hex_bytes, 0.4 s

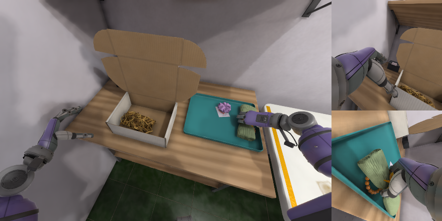R 408 549 366, 16 82 55, -96 0 28, 33, tips 14 17 124, 21 66 125, 4 64 125, -13 61 122. L -310 407 266, 58 50 64, 52 39 -76, 96, tips 15 12 123, 21 -106 124, 4 -106 125, -13 -107 122. Base. Head -9 52. Camera 1332, 0 78 62, 100 0 0

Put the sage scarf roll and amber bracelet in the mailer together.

6987F65FC800800800E3B80382E7F47F67E37F78007D97FB80A7D17FD800800800800800800000800800800800800800800800800800800800800800800800800
